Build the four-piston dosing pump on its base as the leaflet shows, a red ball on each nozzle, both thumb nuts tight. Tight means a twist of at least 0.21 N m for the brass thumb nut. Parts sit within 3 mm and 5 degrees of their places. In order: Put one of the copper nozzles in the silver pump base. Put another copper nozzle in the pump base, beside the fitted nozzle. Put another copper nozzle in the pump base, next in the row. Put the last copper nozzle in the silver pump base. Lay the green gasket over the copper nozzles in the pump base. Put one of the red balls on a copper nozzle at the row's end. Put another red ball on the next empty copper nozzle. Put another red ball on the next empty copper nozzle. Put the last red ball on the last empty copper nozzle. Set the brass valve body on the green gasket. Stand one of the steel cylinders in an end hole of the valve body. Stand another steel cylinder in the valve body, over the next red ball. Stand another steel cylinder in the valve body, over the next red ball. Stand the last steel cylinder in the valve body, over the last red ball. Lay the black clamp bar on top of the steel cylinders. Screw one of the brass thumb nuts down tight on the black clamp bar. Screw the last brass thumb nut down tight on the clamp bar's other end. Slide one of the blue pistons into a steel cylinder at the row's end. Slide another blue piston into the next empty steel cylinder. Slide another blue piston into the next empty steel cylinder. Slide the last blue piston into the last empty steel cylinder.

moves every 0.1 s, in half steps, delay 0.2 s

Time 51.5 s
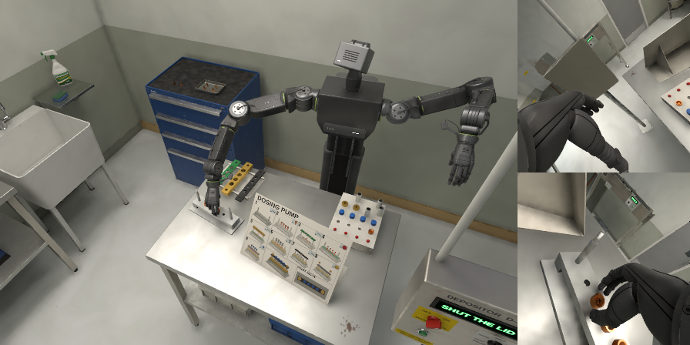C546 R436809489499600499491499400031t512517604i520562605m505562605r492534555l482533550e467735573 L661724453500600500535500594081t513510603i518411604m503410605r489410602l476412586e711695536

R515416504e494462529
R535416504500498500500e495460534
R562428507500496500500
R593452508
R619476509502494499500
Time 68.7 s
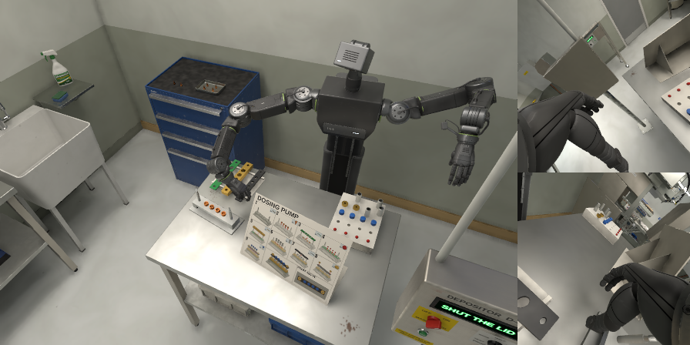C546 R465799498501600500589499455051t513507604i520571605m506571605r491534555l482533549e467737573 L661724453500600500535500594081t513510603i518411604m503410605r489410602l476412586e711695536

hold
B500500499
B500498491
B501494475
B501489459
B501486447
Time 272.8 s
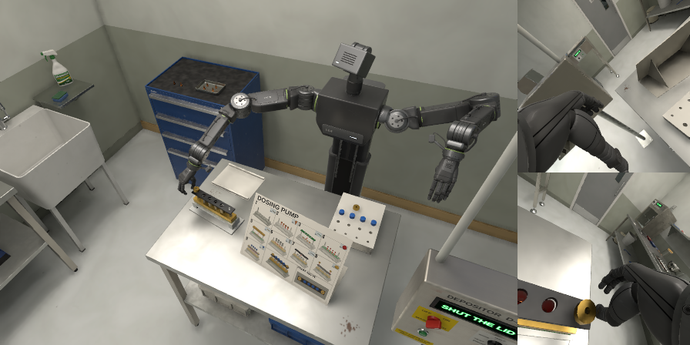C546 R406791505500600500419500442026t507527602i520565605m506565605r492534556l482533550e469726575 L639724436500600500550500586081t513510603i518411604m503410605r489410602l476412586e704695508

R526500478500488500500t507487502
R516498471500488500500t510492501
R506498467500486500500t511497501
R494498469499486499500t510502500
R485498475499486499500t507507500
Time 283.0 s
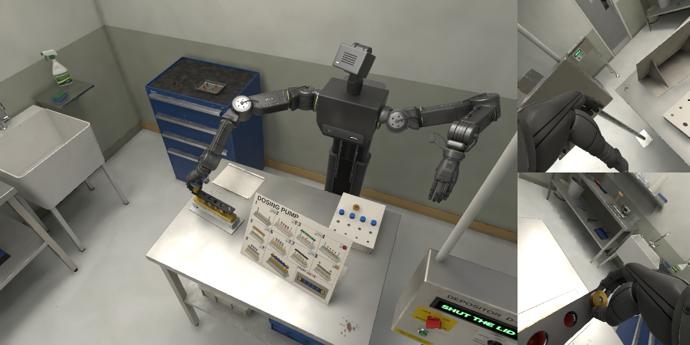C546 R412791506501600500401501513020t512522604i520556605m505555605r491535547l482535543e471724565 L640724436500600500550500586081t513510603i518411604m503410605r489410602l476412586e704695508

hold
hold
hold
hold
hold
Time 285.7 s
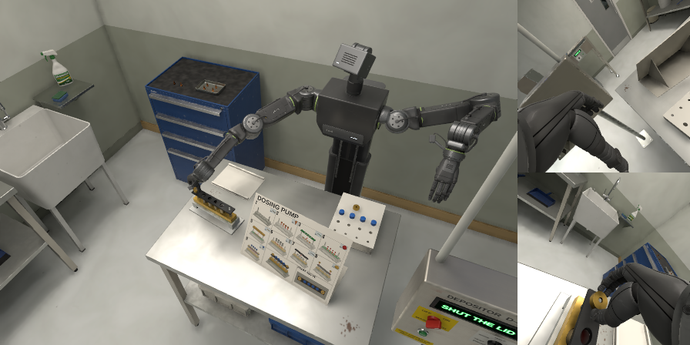C546 R412791506500600500431500573029t512518604i519560605m504560606r491536547l482535543e481731542 L640724436500600500550500586081t513510603i518411604m503410605r489410602l476412586e704695509

Rr500500503
Rr500501503l501499503
Rr500500502
Rl500500501
Rl500500501
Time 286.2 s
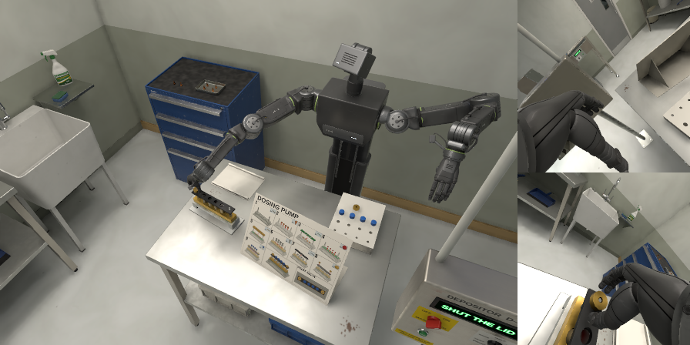C546 R412791506500600500431500573040t512513604i520566606m505566605r491535553l482533549e481731542 L640724436500600500550500586081t513510603i518411604m503410605r489410602l476412586e704695509

Rr500500501
Rr500500501
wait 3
R500498503500494500500e500488503
R500498503500472500500
R500498506500450500500
R503500508500434500500
R504502507499428499500e460466589
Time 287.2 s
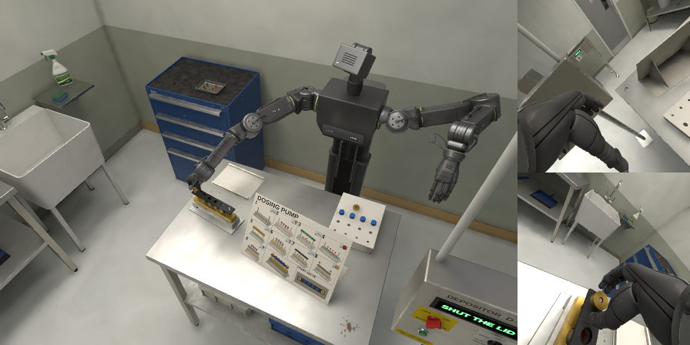C546 R412791506500600500428500569040t512513604i520566606m505566605r491534555l482533550e480729544 L640724436500600500550500586081t513510603i518411604m503410605r489410602l476412586e704695509

R504500504499426499500e465488591
R504500501499424499500e470506590
R500496500499424499500
R500496500497424500500
R500496503497426500500
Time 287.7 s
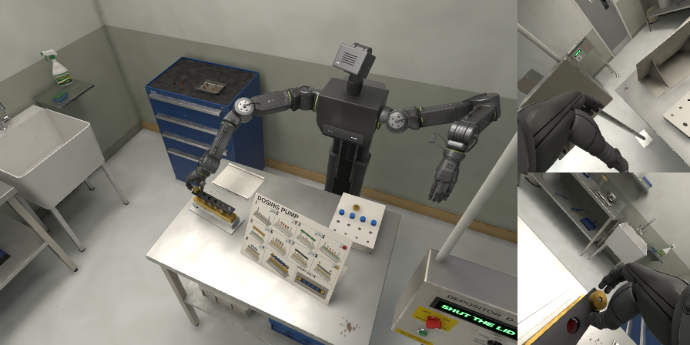C546 R412791506500600501404500526040t512513604i520566606m505566605r491534555l482533550e472722562 L640724436500600500550500586081t513510603i518411604m503410605r489410602l476412586e704695508

R500498503497426500500
R500498503497424500500
R500498503499424501500
R499498501499424501500
R499498501499424499500
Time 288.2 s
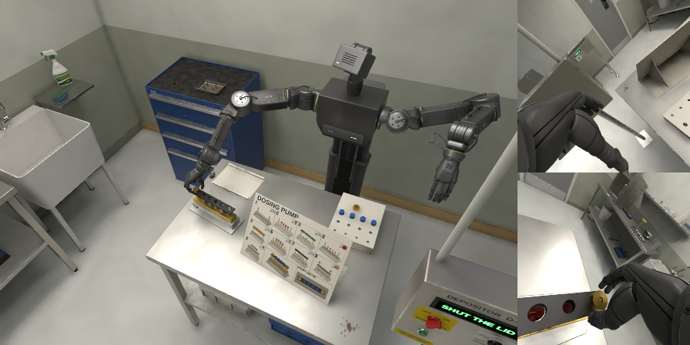C546 R412791506501600500404501473040t512513604i520566606m505566605r491534555l482533550e469723576 L640724436500600500550500586081t513510603i518411604m503410605r489410602l476412586e704695508

R499498501499426499500
R499496501497432500500
R499496501496454502500
hold
R500498503499492501500
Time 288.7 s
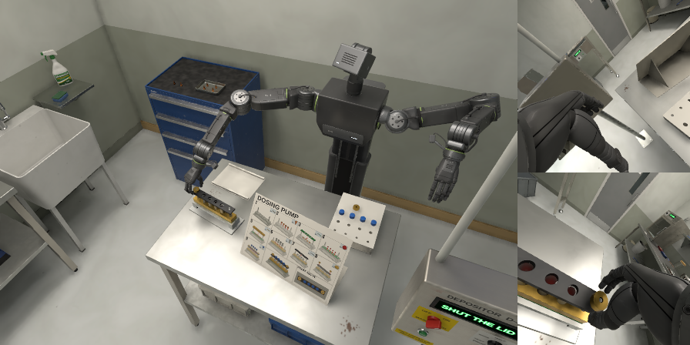C546 R412791506501600501431501428040t512513604i520566606m505566605r491534555l482533550e469726582 L640724436500600500550500586081t513510603i518411604m503410605r489410602l476412586e704695508

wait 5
R503500503
hold
hold
hold
R501500501
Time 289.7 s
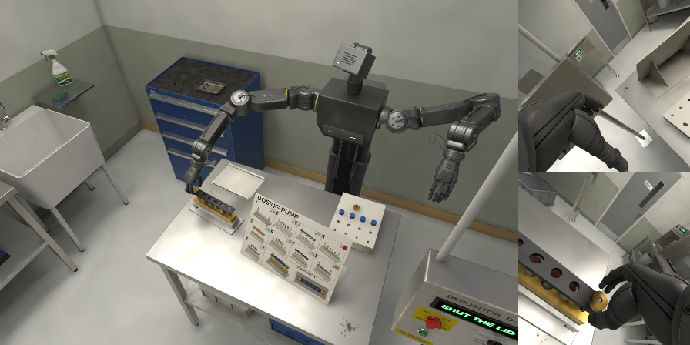C546 R412791506500600500439500421040t512513604i520566606m505566605r491534555l482533550e469727583 L640724436500600500550500586081t513510603i518411604m503410605r489410602l476412586e704695508

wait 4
R501500501t500503500i500497500m500497500
Rt500509500i500491500m500492500
Rt500512500i500487500m500488500
Rt500511500i500487500m500488500
Ri500494500m500495500
R501498501t501506498i499496498
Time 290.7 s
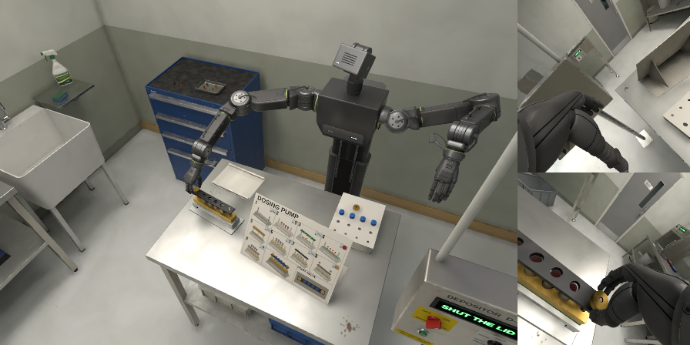C546 R412791506500600500439500421031t512517605i520561606m505561605r491534555l482533550e469727582 L640724436500600500550500586081t513510603i518411604m503410605r489410602l476412586e704695508

Rt502518494i498491496m500494496r500500498l500501498
Rt503528489i498486494m499488494l501500498
Rt503529488i498484494m499487493r500500498
Rt503529488i498483494m499487494r500500498l501500498
Rm500488495r500500498
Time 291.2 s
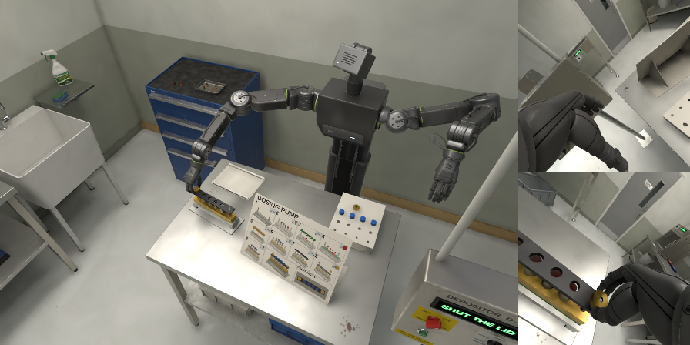C546 R412792506500600500439500421022t512521604i520556605m505556605r492534554l482533549e469727582 L640724436500600500550500586081t513510603i518411604m503410605r489410602l476412586e704695508

Rr500500498l500500498
Rr500500498l500500498
hold
Rt504529488r500500498l500500498
hold
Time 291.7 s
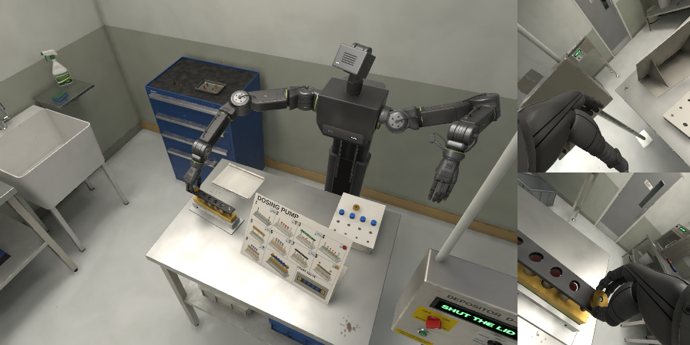C546 R412792506500600500439500421020t512522604i522555605m505554604r492534551l482533546e469727582 L640724436500600500550500586081t513510603i518411604m503410605r489410602l476412586e704695508

R503496500500502500500r500501498l500501498
R503498500500522500500e498486493
R503498500501546499500
R503498500500562500500
R503496500500566500500t507529488i495484494r500501499l500501500
R501496501500550503500
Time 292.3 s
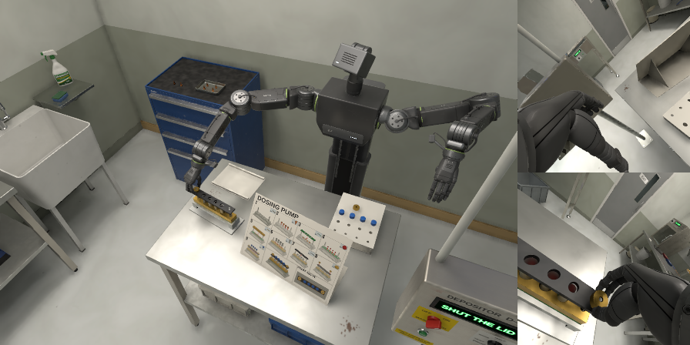C546 R412792506501600500431500428020t510522604i522555605m505555605r492535548l482534543e469725582 L640724436500600500550500586081t513510603i518411604m503410605r489410602l476412586e704695508

hold
hold
R501496501500504500500
hold
hold
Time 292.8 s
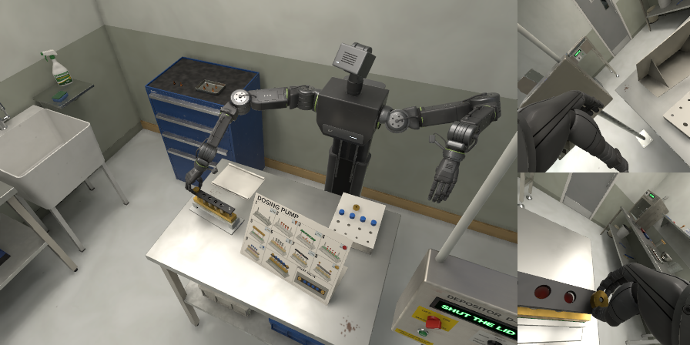C546 R412792506500600500412500452020t510522604i519555605m505555605r492536548l482535543e469723579 L640724436500600500550500586081t513510603i518411604m503410605r489410602l476412586e704694508

Rt508529488
R501496501500524500500
R501498501500568500500e505490452
R501496501501582501500
R501496501500562503500
hold
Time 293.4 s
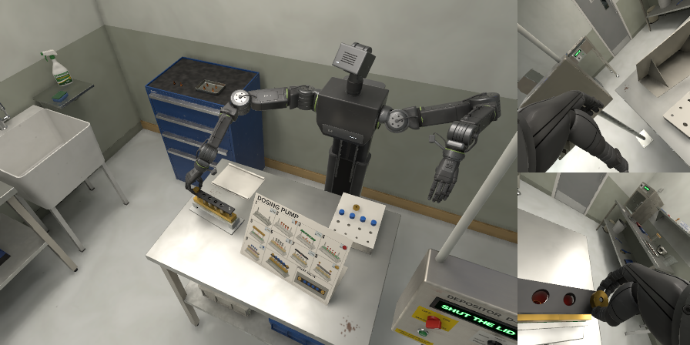C546 R412792506501600500409501458020t511522604i519555605m505555605r492536548l482535543e469723577 L640724436500600500550500586081t513510603i518411604m503410605r489410602l476412586e704695508

hold
Rt510529488
hold
R501496501500508500500
R501496501500534500500
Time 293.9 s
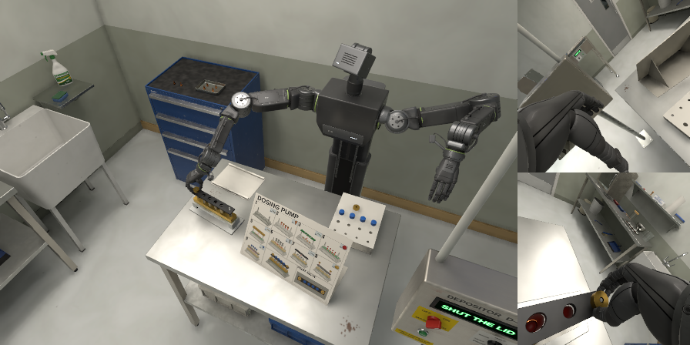C546 R412792506500600500401500490020t509522604i519555605m505555605r492536548l482535543e470722572 L640724436500600500550500586081t513510603i518411604m503410605r489410602l476412586e704695508

R501496501500558500500
R501496501500554500500t511529488m500487495
hold
hold
Rt513530487
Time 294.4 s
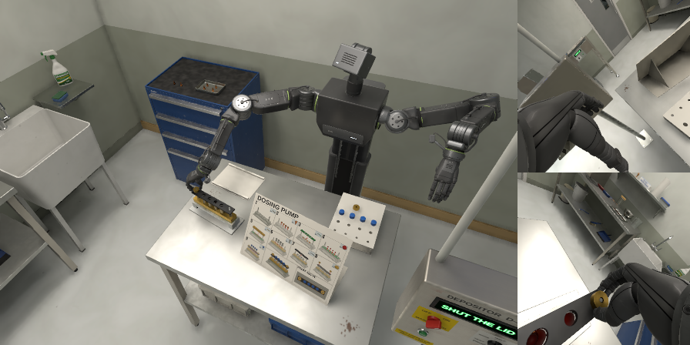C546 R412792506500600499400500509020t509522604i519555605m505555605r492536548l482535543e471723567 L640724436500600500550500586081t513510603i518411604m503410605r489410602l476412586e704695508

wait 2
Rt514530487m499486494
hold
R501494501
hold
Rt515530487
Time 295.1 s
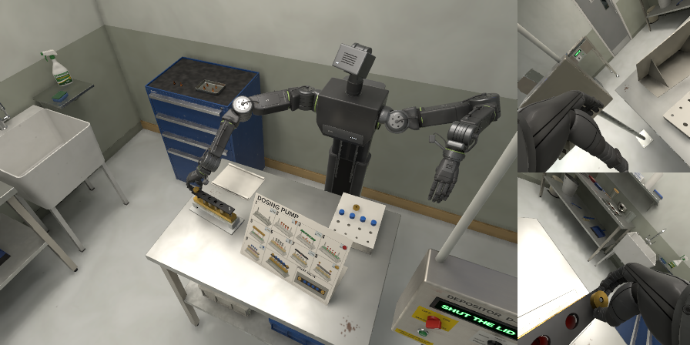C546 R412792506500600500402500518020t509522604i519555605m506555605r492536548l482535543e471723565 L640724436500600500550500586081t513510603i518411604m503410605r489410602l476412586e704695508

hold
hold
R501494501500532500500
R501494501500558500500t515530487
R503494500500556500500
R503494500500536500500t516531486
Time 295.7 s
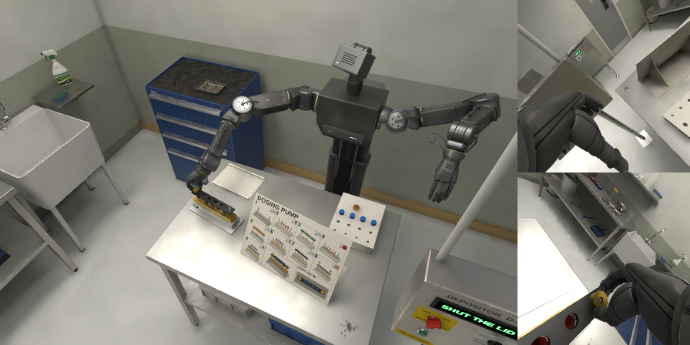C546 R412791506500600500402500521020t510522604i519555605m506555605r492536548l482535543e471723564 L640724436500600500550500586081t513510603i518411604m503410605r489410602l476412586e704695508

hold
hold
hold
hold
R500494500501534501500
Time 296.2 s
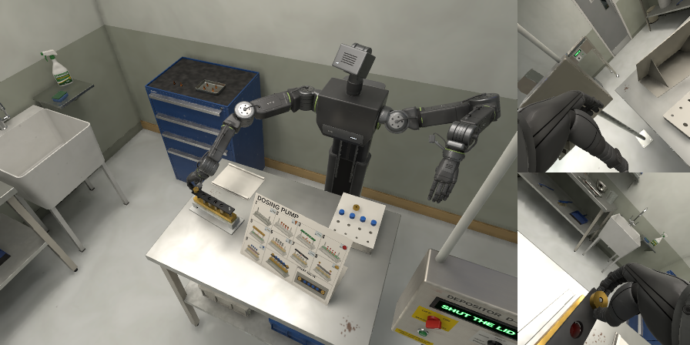C546 R412791506500600500410501543020t509522604i520555605m506555605r492536548l482535543e473725558 L640724436500600500550500586081t513510603i518411604m503410605r489410602l476412586e704695508

R501494499500558500500
R503494500500556500500
hold
Rt520531486m498485493
R504494501
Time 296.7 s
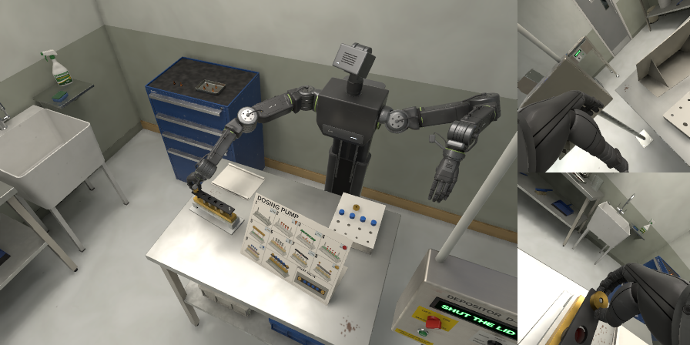C546 R412791506500600500421500561020t506522604i520554605m506556605r492536548l482535543e477729549 L640724436500600500550500586081t513510603i518411604m503410605r489410602l476412586e704695508

hold
Rt503523490i498485495m499483492
Rt490508498i499487496m500486495
Rt493498503i500491497m500491496
Rt493486507i501502500m501500499r500499502l500500502
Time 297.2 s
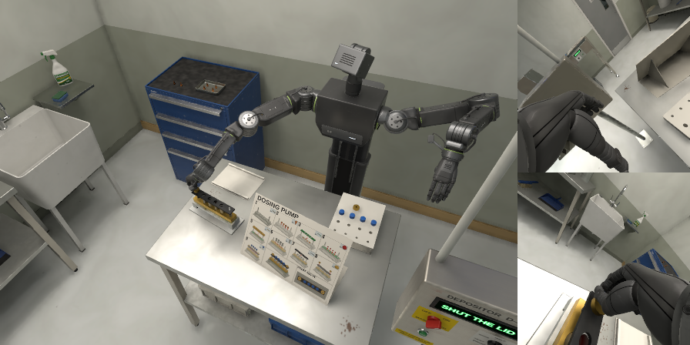C546 R410792506500600500426500567000t526548593i518549604m504552604r492536548l482535543e478730547 L638724436500600500550500586081t513510603i518411604m503410605r489410602l476412586e704695509

Rt491471510i501513501m501511501r500498506l501498504
Rt490467509i501516501m501513501r500499504l500499504
Rt488462508i500516500m501513500
Rt487462505i500508500m500507500r500500502l500500501
Rt488467501i500502500m500502500l500500501
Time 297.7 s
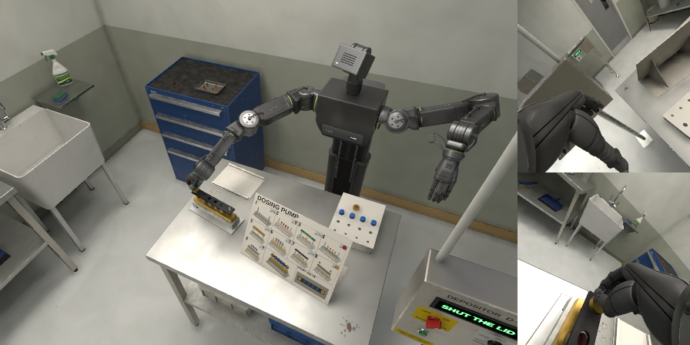C546 R411791506500600500426500567000t524544597i520555605m505557605r492534551l482534546e478729547 L639724436500600500550500586081t513510603i518411604m503410605r489410602l476412586e704695509

Rt496490500l500500501
Rt502506500r500500502l500500501
Rt504512501l500500501
Rl501499502
hold
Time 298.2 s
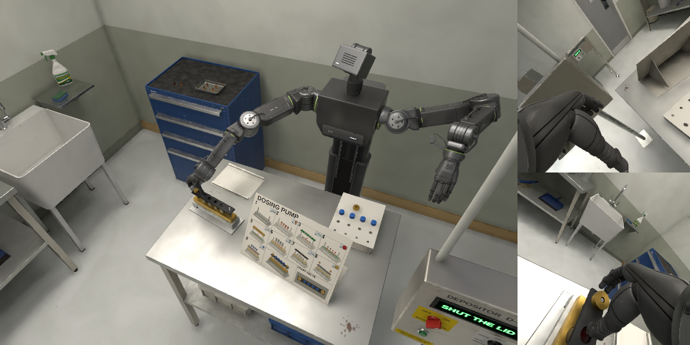C546 R412791505500600500426500567052t509502603i520566605m505566605r492534554l482534548e479730546 L640724436500600500550500586081t513510603i518411604m503410605r489410602l476412586e704695508

hold
hold
hold
hold
R502494504
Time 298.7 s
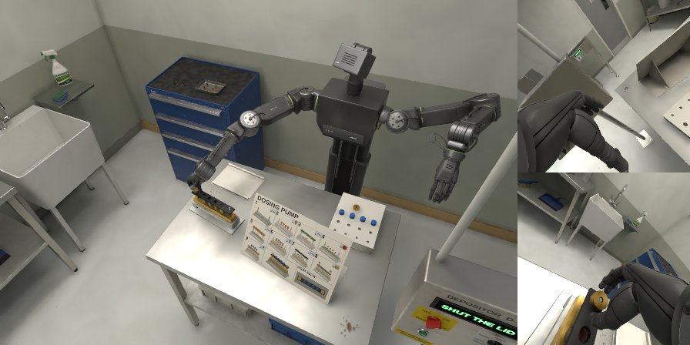C546 R412791506500600500426500567041t512512604i520566605m505566605r492534555l482533550e479730546 L640724436500600500550500586081t513510603i518411604m503410605r489410602l476412586e704695508

R502486504
R504474501
R510460501500498500500e496452507 Le498500496
R530460498500490500500e488434524
R559472499500478500500
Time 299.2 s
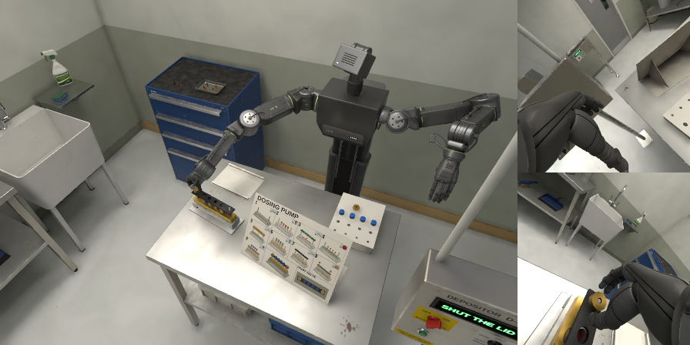C546 R412789506500600500426500567041t512513604i520566605m505566605r492534555l482533550e478729547 L640724436500600500550500586081t513510603i518411604m503410605r489410602l476412586e704695508

R592488496500468500500
R614500493500458497500
R628506490500454497500
R631508487500452497500e491466544
R633508486500452497500
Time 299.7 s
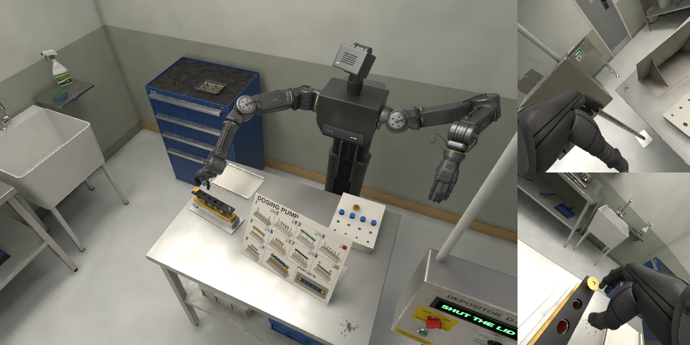C546 R425785504499600500416499554041t512513604i520566605m505566605r492534555l482533550e474715557 L640724436500600500550500586081t513510603i518411604m503410605r489410602l476412586e704695508

R633508486500452497500
R633508486500450497500
R630510486500450497500e504486498
R630508486499450499500
R630510486500452500500
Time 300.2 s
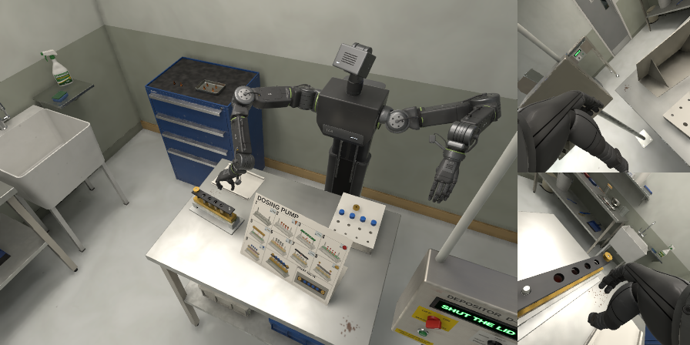C546 R452787501500600500403500522041t512513604i520566605m505566605r492534555l482533550e473710564 L640724436500600500550500586081t513510603i518411604m503410605r489410602l476412586e704695508

R631508484500452500500
R631508484500452497500e515494461
R631508484500450497500e517494456
R631508484500450497500e527482443
R631510484499450499500e535474434
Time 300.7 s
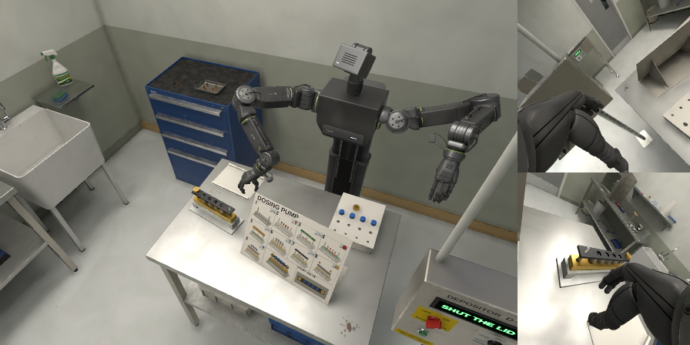C546 R478789498499600500401499488041t512513604i520566605m505566605r492534555l482533550e475707561 L640724436500600500550500586081t513510603i518411604m503410605r489410602l476412586e704695508

R631510484499450499500e539478430
R631510484500450497500e542488430
R630508486500452497500
R630508486500452497500e545502430
R630508486499452499500e565488421
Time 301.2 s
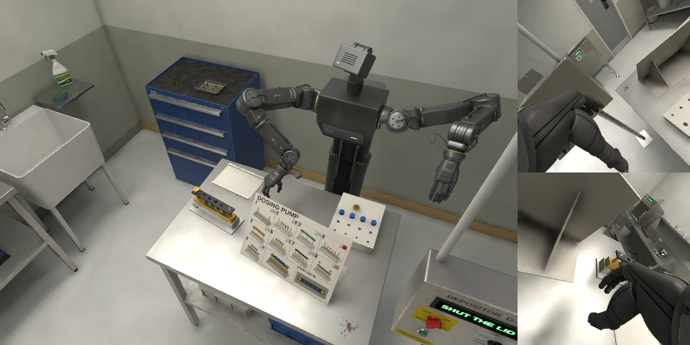C546 R505791494500600500411500454041t512513604i520566605m505566605r492534555l482533550e481703548 L640724436500600500550500586081t513510603i518411604m503410605r489410602l476412586e704695508

R630510486499450499500e570486421
R630510486499450499500e575492425
R631508487501450499500e566508433
R630508489501452499500e561524439
R628508487499452499500e561528442
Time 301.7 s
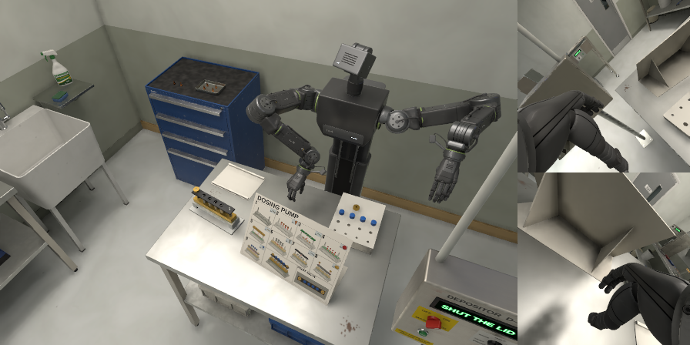C546 R532793491500600500432500427041t512513604i520566605m505566605r492534555l482533550e494702532 L640724436500600500550500586081t513510603i518411604m503410605r489410602l476412586e704695508

R628508487499452499500e567524445
R630510486499452499500e572520447
R630510486500452497500
R630508486500450497500e557546460
R628508487500450497500e540572467
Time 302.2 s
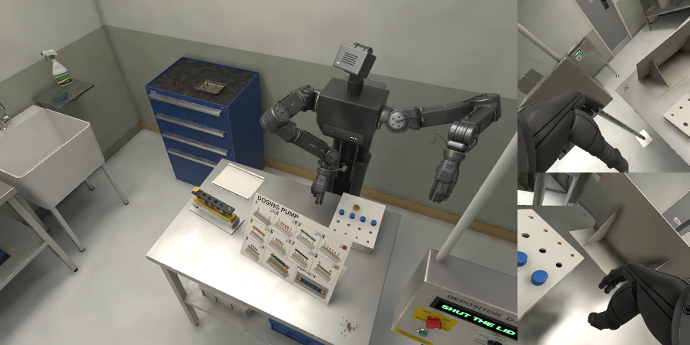C546 R556794488500600500458500409041t512513604i520566605m505566605r492534555l482533550e508706520 L640724436500600500550500586081t513510603i518411604m503410605r489410602l476412586e704695508

R623510487499452499500e533592471
R614512487499456499500e528596477
R599516489499460499500e529592484
R576524493499466499500e525586491
R552526495499474499500e510572498
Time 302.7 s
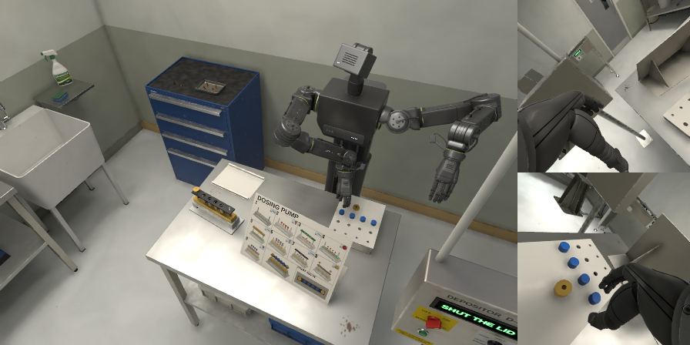C546 R582797485500600501491501400041t512513604i520566605m505566605r492534555l482533550e518719512 L640724436500600500550500586081t513510603i518411604m503410605r489410602l476412586e704695508

R531524496499482499500e503560503
R516518498
hold
R501504501499498499500
hold
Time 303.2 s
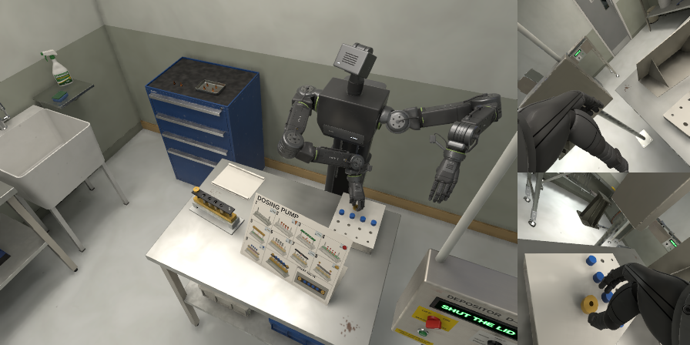C546 R596802483500600501512501401041t512513604i520566605m505566605r492534555l482533550e521733511 L640724436500600500550500586081t513510603i518411604m503410605r489410602l476412586e704695508

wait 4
R497500503
hold
hold
R499500504
hold
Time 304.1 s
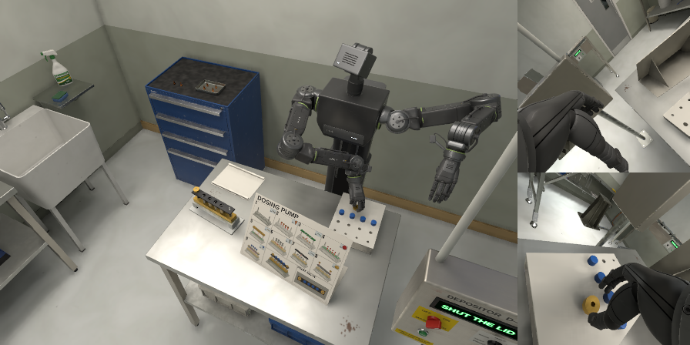C546 R596802483500600500513500401041t512513604i520566605m505566605r492534555l482533550e521734512 L640724436500600500550500586081t513510603i518411604m503410605r489410602l476412586e704695508

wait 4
R499510504e500518503
R500520506t500502500i500497500m500497500e502530504
R500526506t500508500i500495500m500495500e499538507
R499524504t500510500i500495500m500495500e497540509
R499518504t500504500i500495500m500495500e497536509
R499510504500500500500i500495500m500495500e497532509
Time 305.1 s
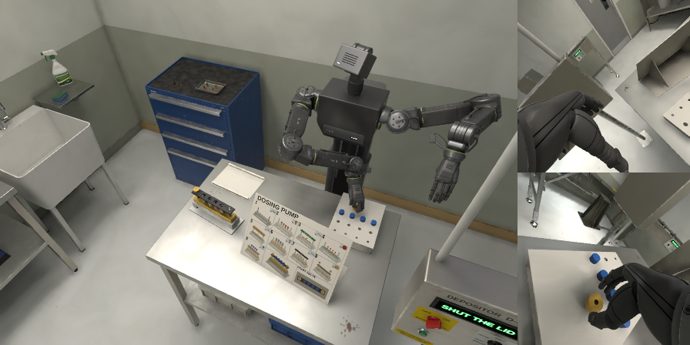C546 R596805483500600500513500401036t512515604i520563605m505564605r492534555l482533550e521738512 L640724436500600500550500586081t513510603i518411604m503410605r489410602l476412586e704695508

R500504503t500501500i500499500m500499500
Rt501508498i500497499m500497499r500500499l500500499
Rt501511498i499496499m500497499r500500497l500500498
Rt501508498i500497499
R499492504t501508498i499496499m500496498l501500498
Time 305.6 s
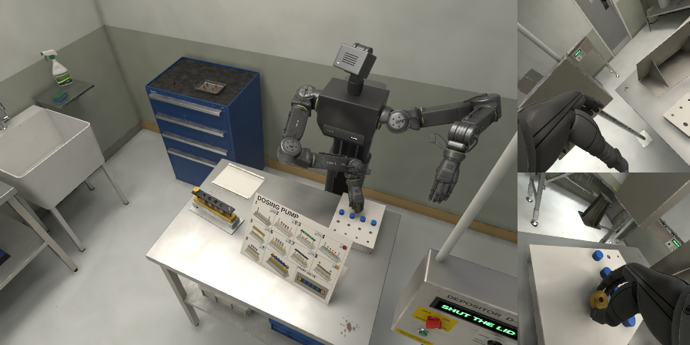C546 R596808484500600500513500401025t512520604i520558605m505559605r492534555l482533550e520743514 L640724436500600500550500586081t513510603i518411604m503410605r489410602l476412586e704695508

R496482504t501509498i499495499m500495498r500500498l501500498e493506504
R486470506t501510498i499494499m500494498r500500498e479508510
R469464512t500511498r500500498l500500498e466484509
R438466521t500512497r500500498l500500498e447448513
R409472529t501514496i499493498m500493498r500500498e424434524
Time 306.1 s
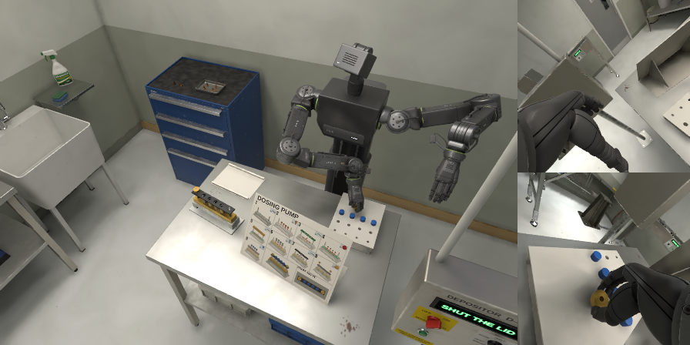C546 R596805484500600500513500401023t513522604i519558605m505558605r492534551l483533547e518744514 L640724436500600500550500586081t513510603i518411604m503410605r489410602l476412586e704695508

R385476537t501515496i499492498r500500498l500501498e401440546
R368478543t501516495m500492497e387454569
R362478546r499501498e380458588
R360478546l500501499e382456603
R361478544i499492498e390462619
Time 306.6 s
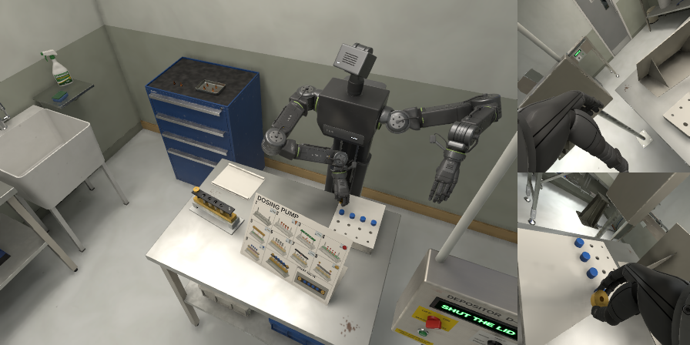C546 R578800489500600500513500401022t512523604i520557605m505558605r492534549l482534544e502734521 L640724436500600500550500586081t513510603i518411604m503410605r489410602l476412586e704695508

R359478540e394468637
R359478534e407464644
R356478529r500501499e426458647 Le499496499
R356478520e444454643
R357478510
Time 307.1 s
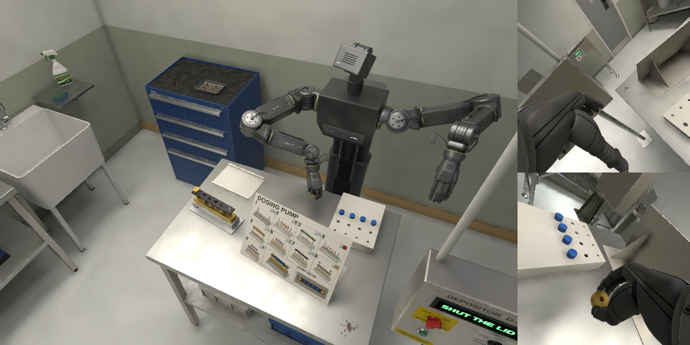C546 R549795497500600500513500401022t512523604i520557605m505558605r491535547l482534543e479727546 L640724436500600500550500586081t513510603i518411604m503410605r489410602l476412586e704695508

R359476500
R358476492e483482608
R358476483e491488585
R359476476e496498562
R359476468e498496540
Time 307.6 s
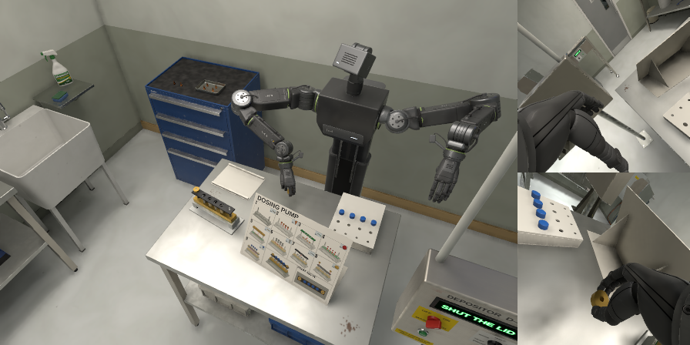C546 R522792499500600500513500401022t512523604i520557605m505558605r491535547l482535543e470719574 L640724436500600500550500586081t513510603i518411604m503410605r489410602l476412586e704695508

R363478461
R365476454
R366476449
R364476448
R367478448
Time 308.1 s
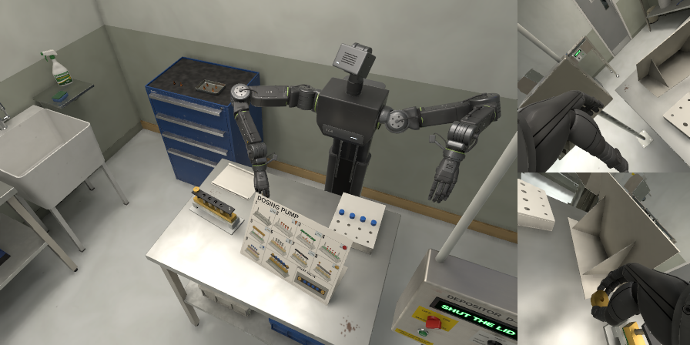C546 R491787491500600501513501401022t512523604i520557605m505558605r491535547l482535543e469718582 L640724436500600500550500586081t513510603i518411604m503410605r489410602l476412586e704695508

R373480451497500500500
R384484456
R404498467
R429512476e507518455
R454522487
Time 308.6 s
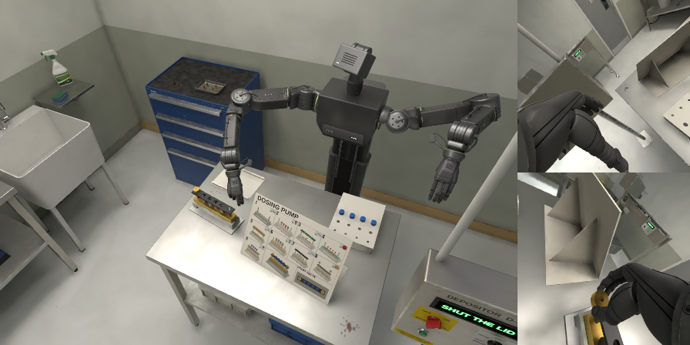C546 R463783480501600500513500401022t512523604i520557605m505558605r491535547l482535543e470720574 L640724436500600500550500586081t513510603i518411604m503410605r489410602l476412586e704695508

R472522495
hold
hold
hold
R501500501
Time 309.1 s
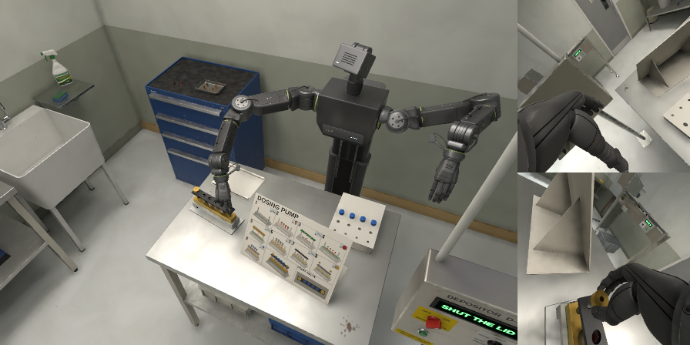C546 R452786477500600500513500401022t512523604i520557605m505558605r491535547l482535543e471724568 L640724436500600500550500586081t513510603i518411604m503410605r489410602l476412586e704695509

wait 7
R503498503
hold
hold
hold
R503498506501500499500
R504500507503500497500
R504502507
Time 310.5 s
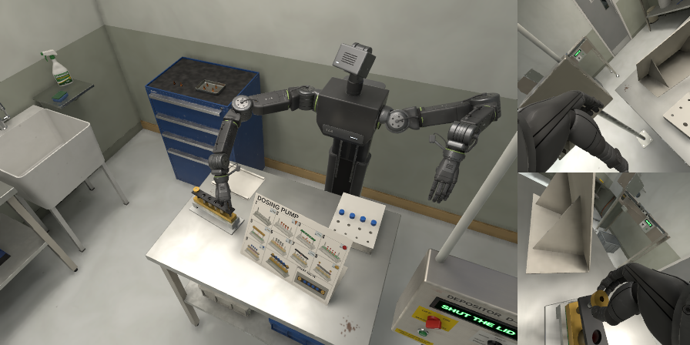C546 R453787477500600500513500401022t512523604i520557605m505558605r491535547l482535543e471724567 L640724436500600500550500586081t513510603i518411604m503410605r489410602l476412586e704695508

R503504506
R502504504
R500506503
R500510503
R501516501
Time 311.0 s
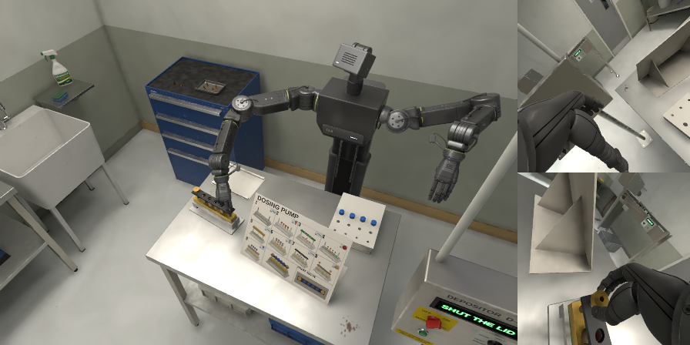C546 R453787477501600501513501401022t512523604i520557605m505558605r491535547l482535543e471724568 L640724436500600500550500586081t513510603i518411604m503410605r489410602l476412586e704695508

hold
hold
R503502503
hold
hold
